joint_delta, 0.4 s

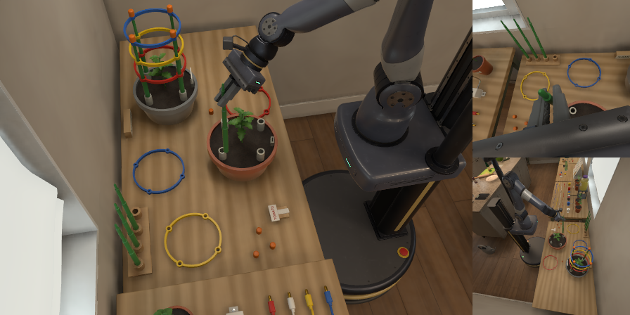R joints 16 15 110 55 29 103, 518 -40 402, 66 22 -72, 32 -95 0, 8. Torso joints 582. Base. Camera 598 684 1213, -9 -55 -83, -98 17 -1

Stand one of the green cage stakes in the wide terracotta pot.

R513516494518503471492
